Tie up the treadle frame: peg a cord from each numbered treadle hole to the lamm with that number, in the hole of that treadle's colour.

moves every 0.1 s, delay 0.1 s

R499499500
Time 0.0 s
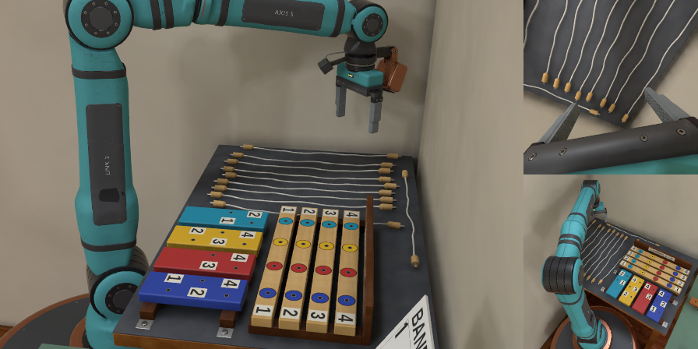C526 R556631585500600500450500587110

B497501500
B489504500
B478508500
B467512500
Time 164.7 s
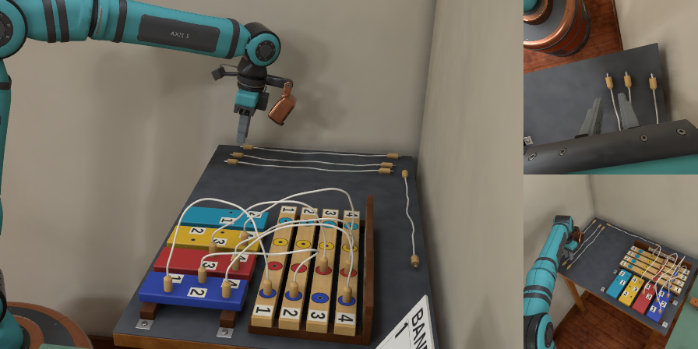C526 R489645598483598502515500599027

R493515501
R489524501
R488527502
R489527501
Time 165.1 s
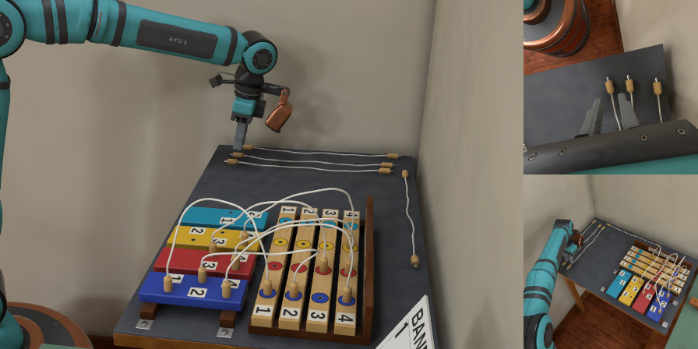C526 R487651599483598502515500599027

R492523501
R496518500
R498513500
R499507500
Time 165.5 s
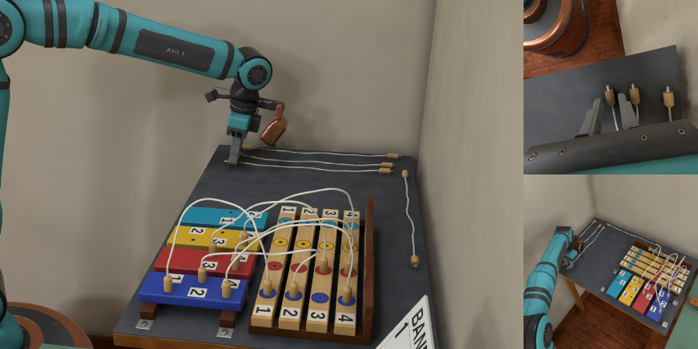C526 R485660599483598502515500599027

hold
hold
R499499500500500500473
hold
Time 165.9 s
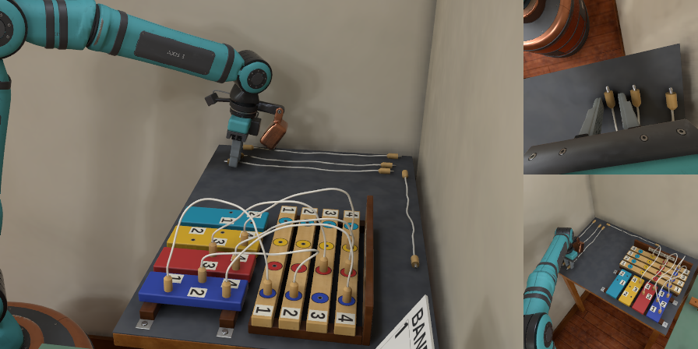C526 R485661599483598502515500599027

hold
hold
R499497500
R499490500
R499481500
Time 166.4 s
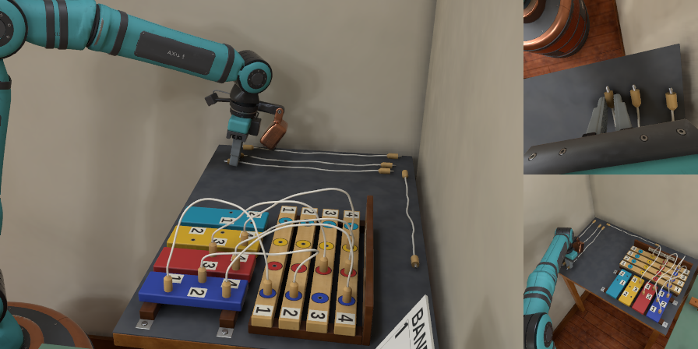C526 R485661599482598502515500599013

R499473499
R499471499
R499479499
hold
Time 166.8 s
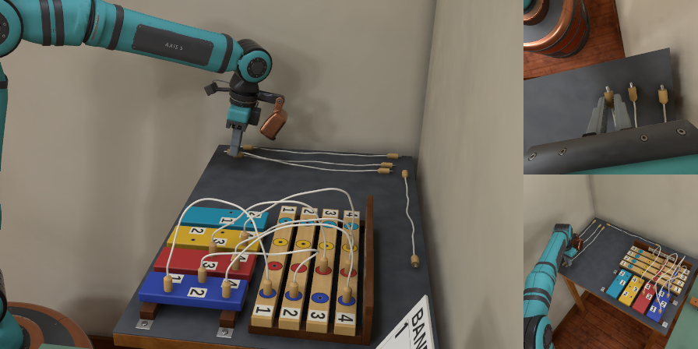C526 R485652599483598503515500599013

hold
hold
R499499500
R499497500
R499487497500501498500
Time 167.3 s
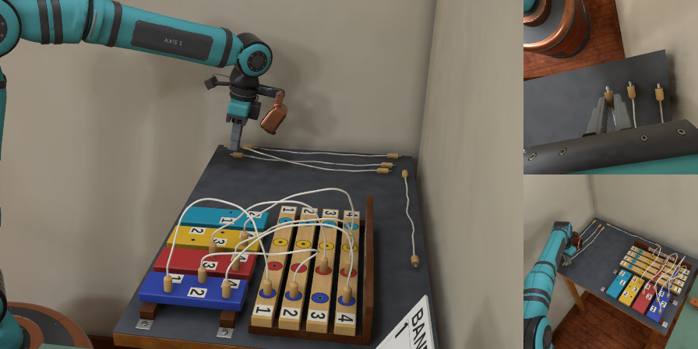C526 R485651599483598502515500599013

R498476493499503495500
R497463482498506491500
R495458471498508487500
R494460458497510485500
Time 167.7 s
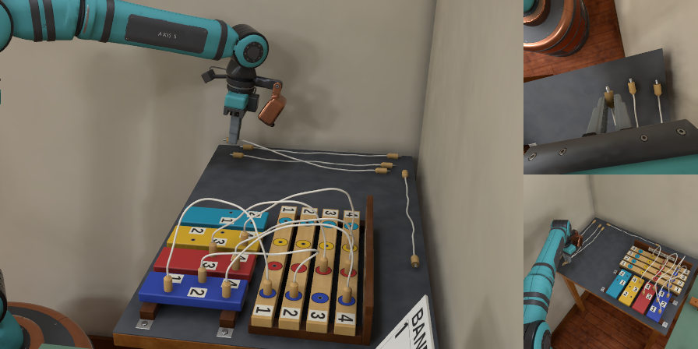C526 R484645597487599502518500598013

R492468449496511483500
R492479443494511483500
R491487440494511483500
R491494438493511484500
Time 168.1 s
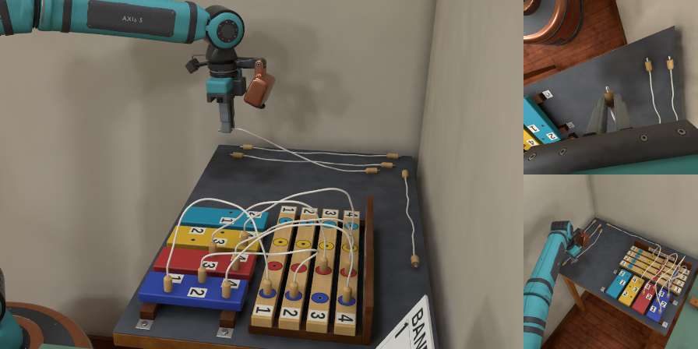C526 R482632577510599497533500595013

R490497437493511484500
R490499436492511484500
R490499436492511484500
R491499435491511485500
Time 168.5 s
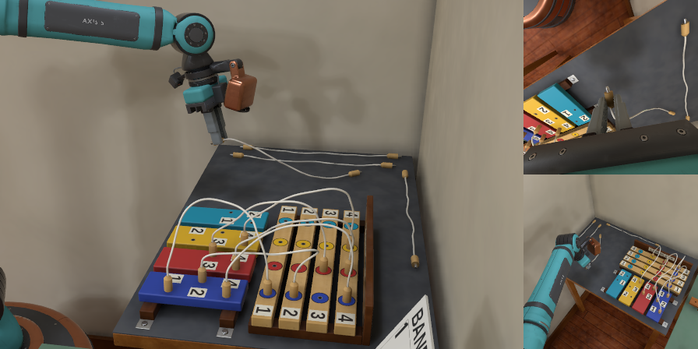C526 R479631558525596488544500590013

R491499435491511485500
R490499435490512485500
R490499435489512485500
R490499435489512486500
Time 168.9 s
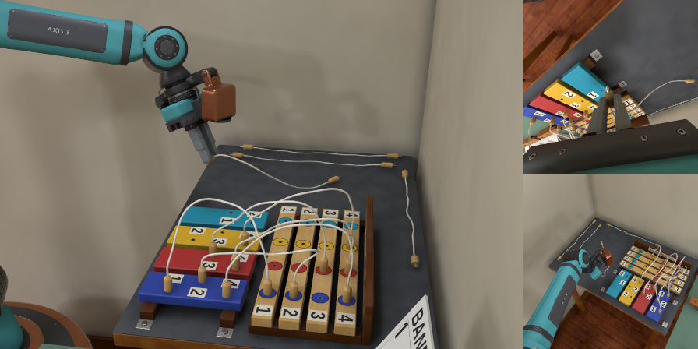C526 R475631532541587472557499582013

R490500435488511487500
R490502435488511487500
R490505436488511487500
R495516445489510489500
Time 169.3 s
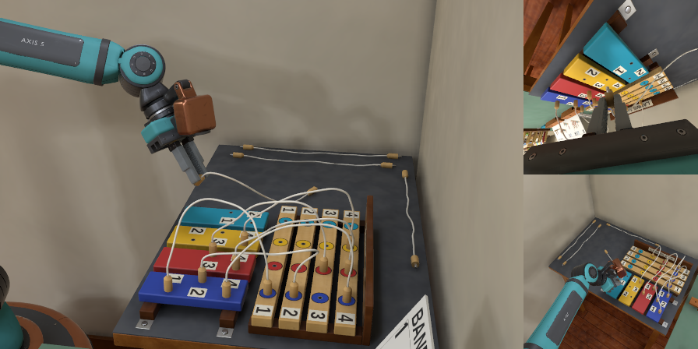C526 R472632509549574455568500573013

R499527457490509491500
R504532473492507494500
R504529484494504496500
R503518493497502498500
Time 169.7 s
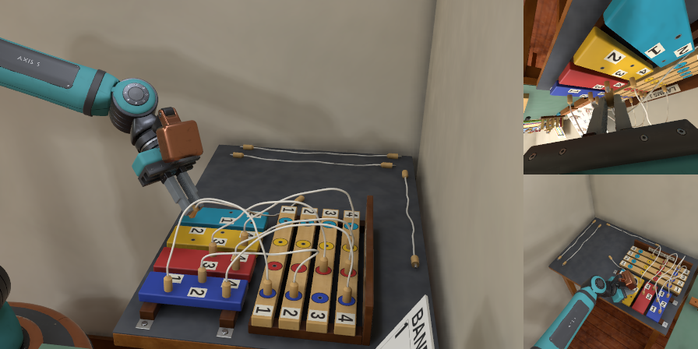C526 R471639495551564443575500567013

hold
hold
hold
hold
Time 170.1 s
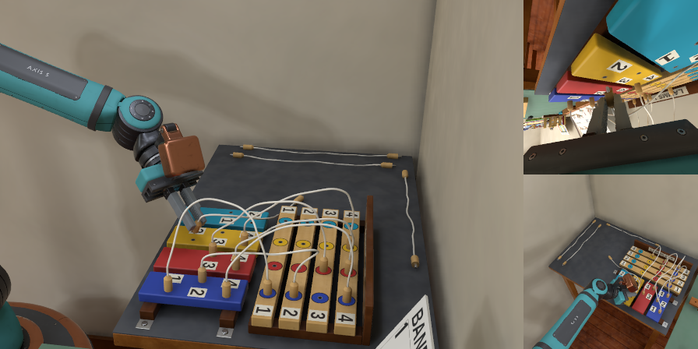C526 R472644493551562440576500565013

R498503501
R497507501
R497510501
R498510500
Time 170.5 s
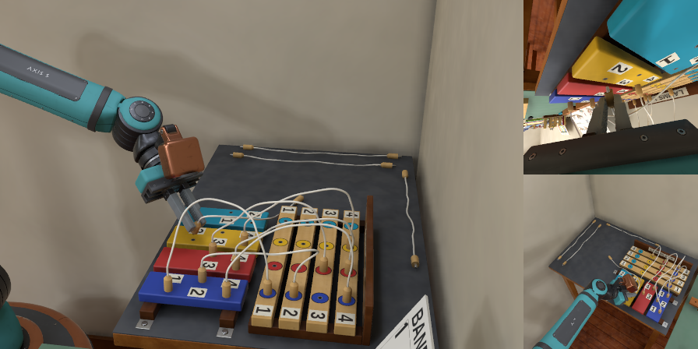C526 R472645494551562440576500565013

R500508499
R500505499
R499502500
R498503501
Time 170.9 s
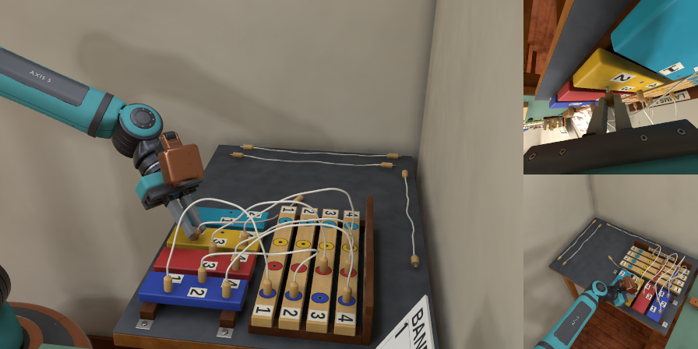C526 R472648493551561440576500565013

R497503502
R497502502
R496501503
R495501505
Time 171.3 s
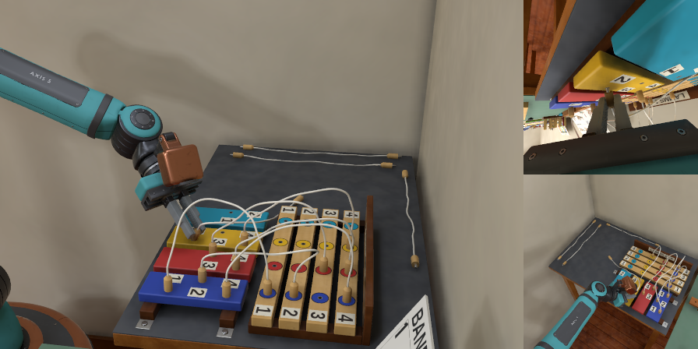C526 R472649494552561440576500565013

R494501506
R494500506
R494500506
R494500506
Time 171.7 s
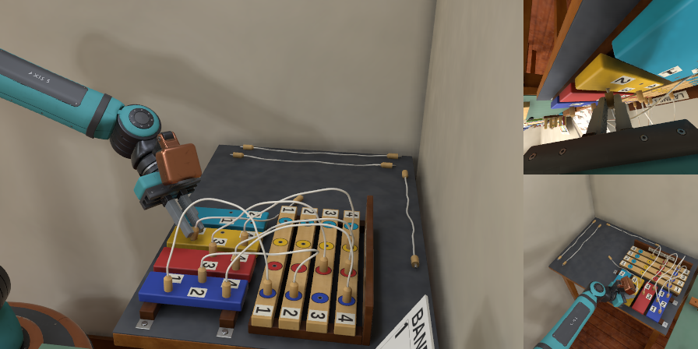C526 R471648495552560439576500565013

hold
R497501502
R499501500
R499502500
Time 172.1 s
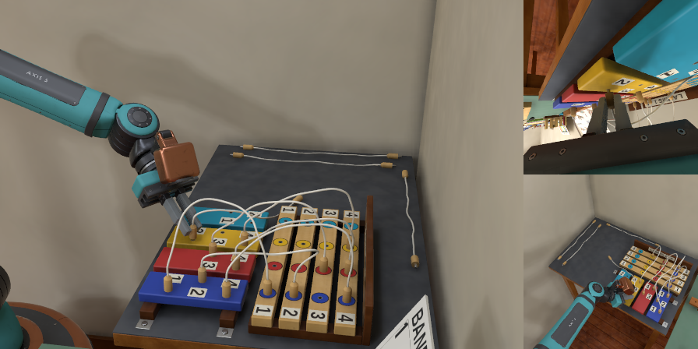C526 R470648496552561440576500565013

R499504500
R499507500
R499509500
R499511500
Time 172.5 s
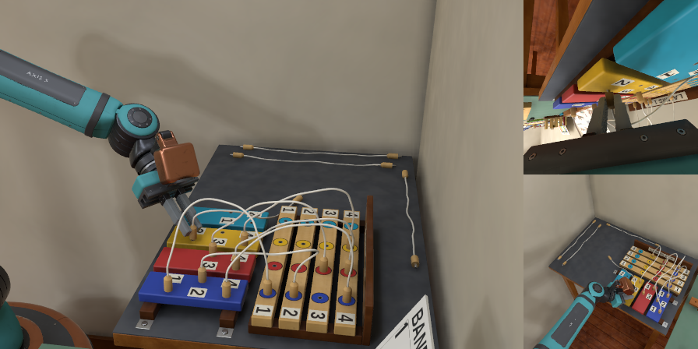C526 R470649496552560440576500565013

hold
hold
hold
R499501500
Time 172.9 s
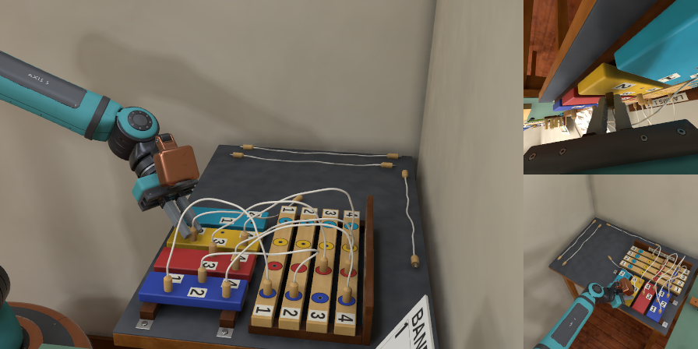C526 R470650496552560439576500565013

R499497500
hold
R499496500501500500500
hold
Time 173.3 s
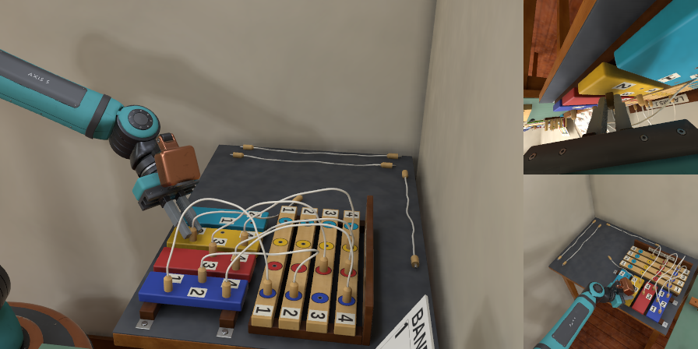C526 R470650496551562440576500565013

hold
R499496500500500499510
R499496500500500499508
hold
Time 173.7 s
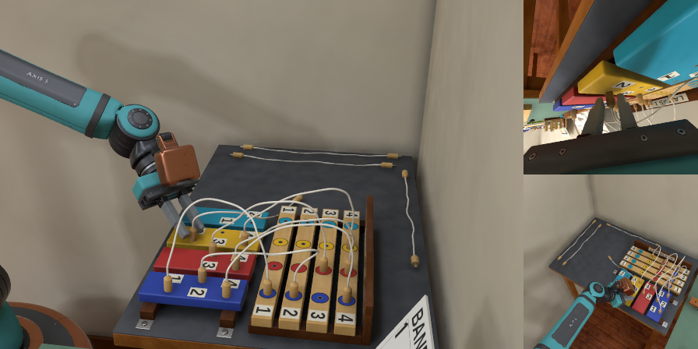C526 R470649496551562441576500565023

hold
R497494503500502501500
R493483507502504502500
R494473513505508504500
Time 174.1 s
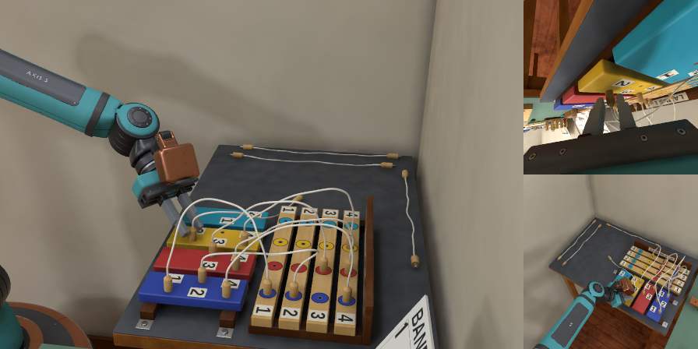C526 R469648497550562440577500564021

R500470518508513506500
R510474522511516508500
R518481522513517508500
R522486522513518507506
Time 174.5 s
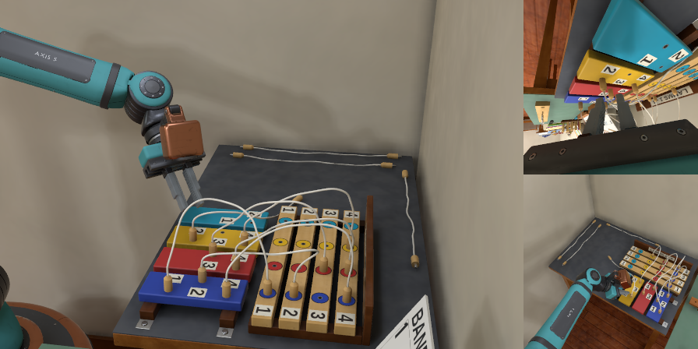C526 R470639503536571440586500552021

R524490522513518506500
R524493523513518506500
R525495523514518505500
R525497523514518504500
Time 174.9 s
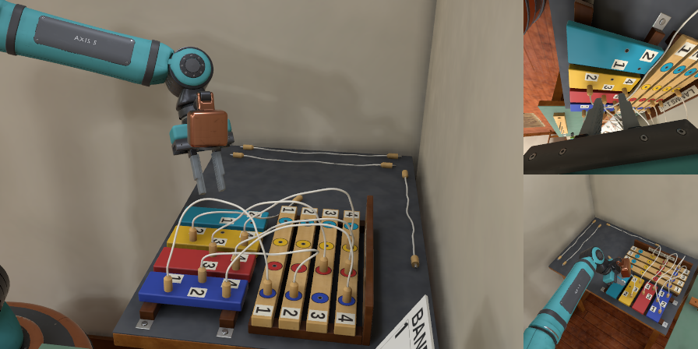C526 R480635512516584448596500529027

R525498523515518503500
R525499523515518502500
R525499523515518502500
R525499523514517501500
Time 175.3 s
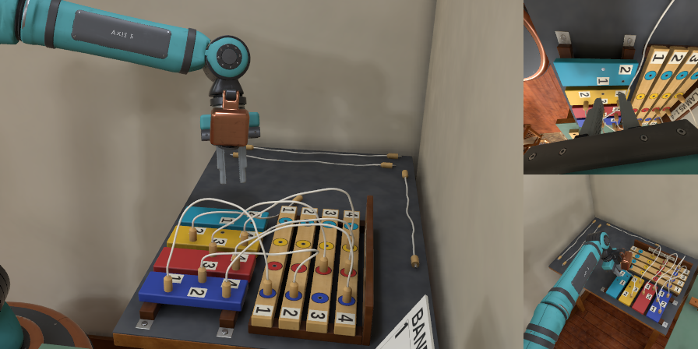C526 R490635520503593463600499506027

R525499524514517500500
R525499524515518499500
R525500524515518498500
R525501523515518497500
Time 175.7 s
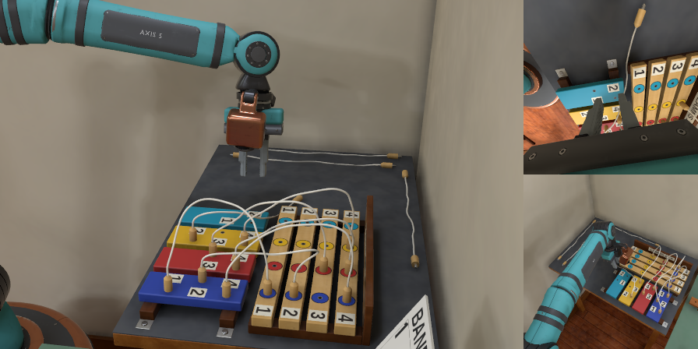C526 R498635528497597478599500487027

R525501523514517496500
R525503523514517496500
R524505523514518495500
R524509522514518494500
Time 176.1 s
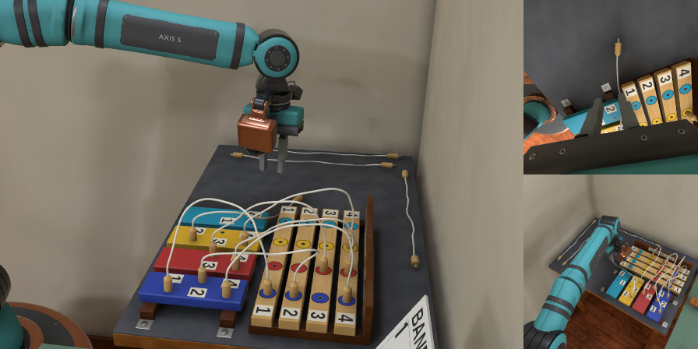C526 R509637537499600498593500463027

R522511521513517494500
R518515518512515494500
R513518513509513494500
R507516507506509495500
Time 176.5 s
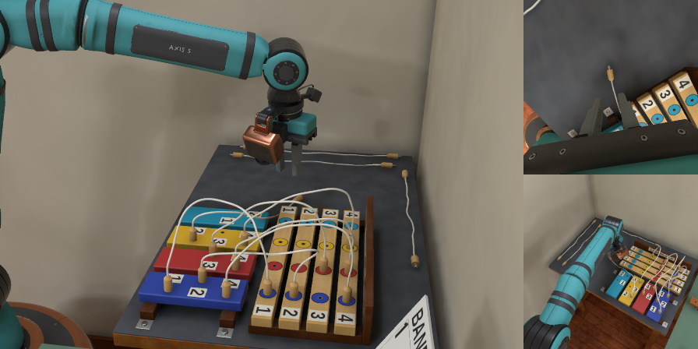C526 R516642543506599510585500447027

R502508503503505497500
hold
hold
hold
hold
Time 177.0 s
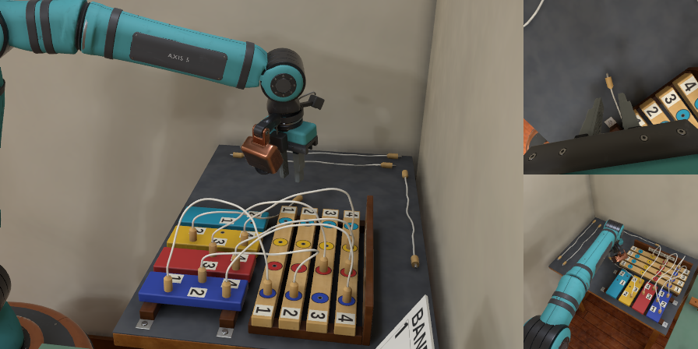C526 R517645544510598514581500441027

R501507503500499500500
R503516506500498500500
R505525509500498500500
R505528510500498500500
R504527508500498500500
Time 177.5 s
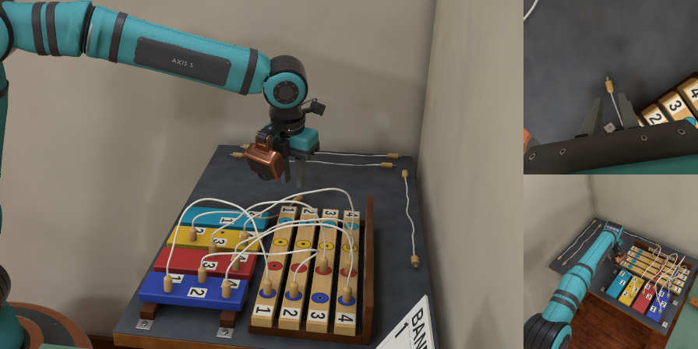C526 R519651546510599514582500443027

R503524506500498500500
R501518503
R499512501
R499506500
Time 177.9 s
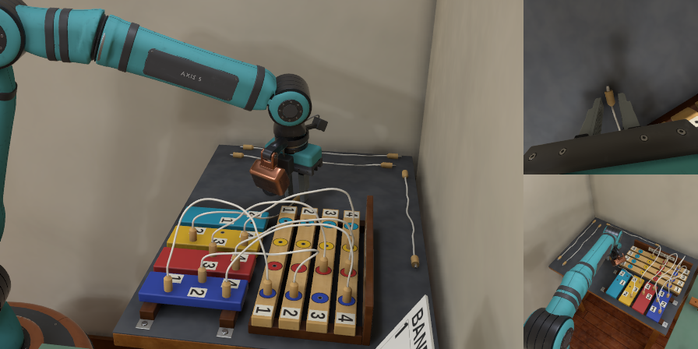C526 R520659548509599514583500445027

hold
hold
R499498500500500500473
hold
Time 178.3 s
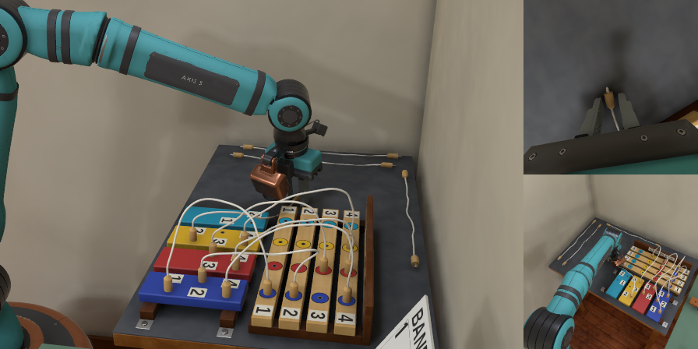C526 R520661548510599514583500445027

hold
hold
R498497501
R498490501
R499481500
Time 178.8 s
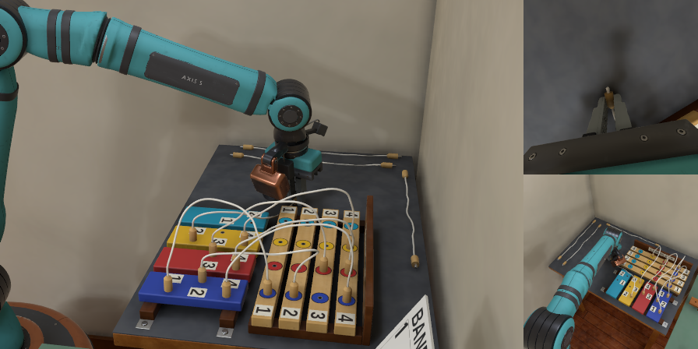C526 R520661548509599514583500445012

R499473500
R499472500
R499479500
R499489500
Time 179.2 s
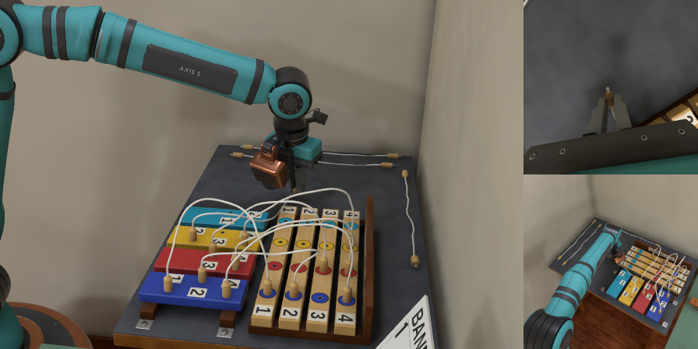C526 R520652548510599514583500445012

hold
hold
hold
R499487498498499501500
R499476494494497503500
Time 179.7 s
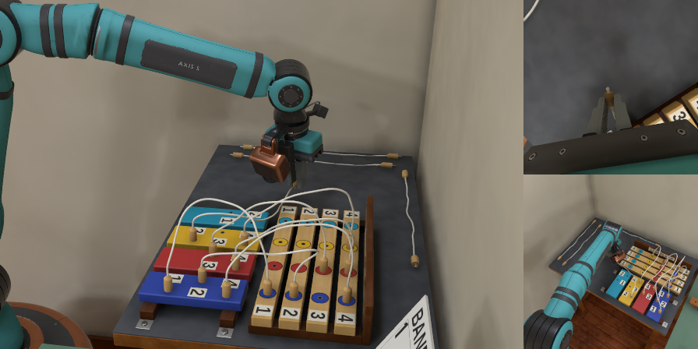C526 R520651548509599514583500445012

R499466486489495506500
R498465479486494508500
R498467472484493510500
R498470468482492510500
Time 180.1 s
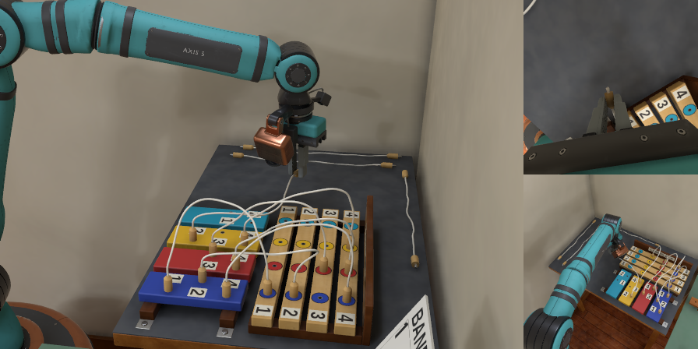C526 R520640542501600502587500450012

R499476464481492510500
R499482461481492509500
R499488458481493508500
R498493457481492508500
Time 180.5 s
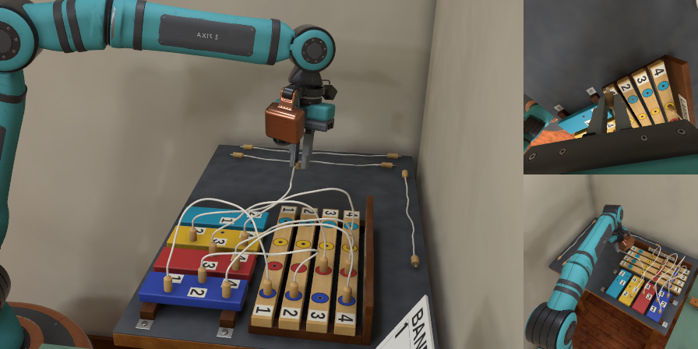C526 R520633531491598482591500458012

R499497455480492507500
R499498454480492507500
R499499453479492506500
R498500453479492506500
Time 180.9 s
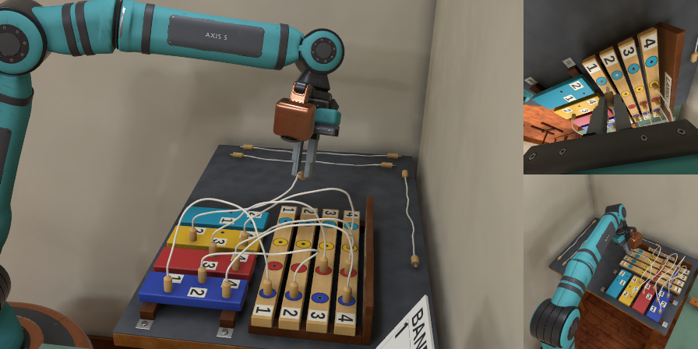C526 R520631515486590459594500467012

R498503454479492506500
R499506456480492505500
R499517460481492504500
R498526466483493503500
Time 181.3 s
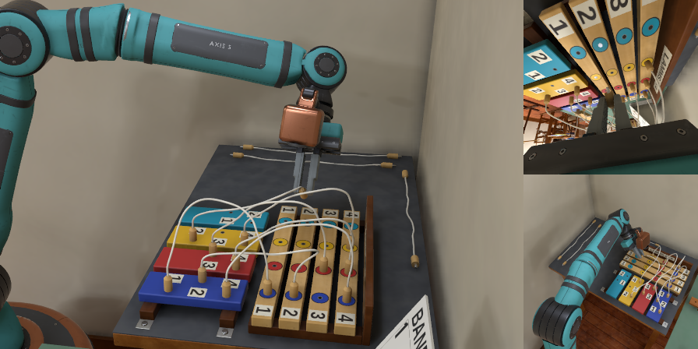C526 R520632499484576437597500476012

R497531476486494502500
R497527485490496502500
R498517493
hold
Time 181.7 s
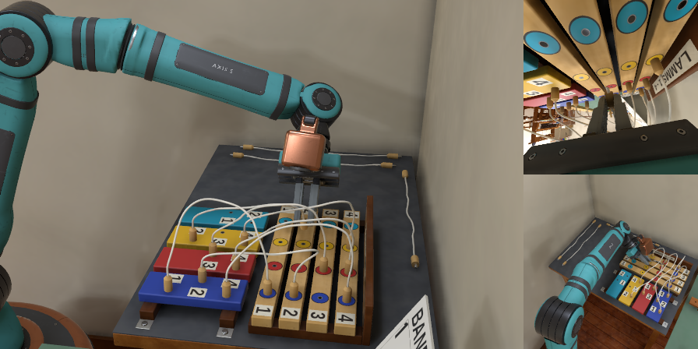C526 R519642489487563423599500483012

hold
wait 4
R498498501
hold
hold
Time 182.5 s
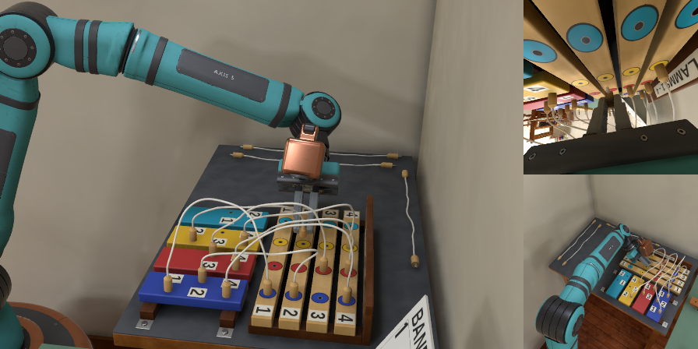C526 R519644488487562422599500484012

hold
R499503501
R499507502
R499510502
R499510502
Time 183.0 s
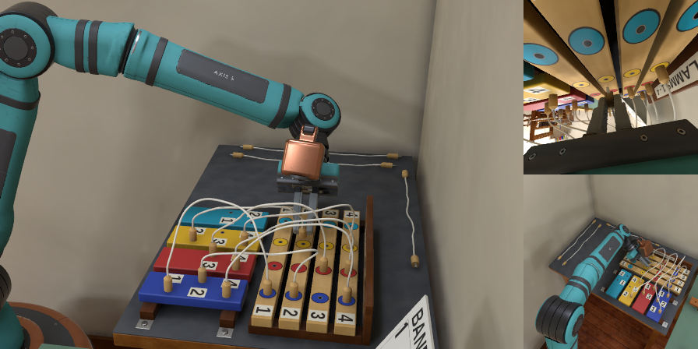C526 R519646489487562422599500484012

R499507500
R499504499
R499502500
R499502502
